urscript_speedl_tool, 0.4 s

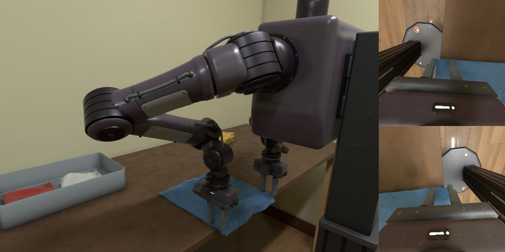R 304 456 835, 1 100 -4, 69 -3 -72, 32. L 92 456 638, 3 100 -1, -69 3 72, 35. Base. Camera 1271, 0 25 97, 100 -2 0

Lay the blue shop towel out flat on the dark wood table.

speedl(in_tool([0.000, -0.020, -0.001, 0.00, 0.00, 0.00]), a=5) # right
rq_move(180) # right
speedl(in_tool([0.001, 0.022, -0.001, 0.00, 0.00, 0.00]), a=5) # left
rq_move(175) # left
set_base([0.000, 0.000, 0.000])
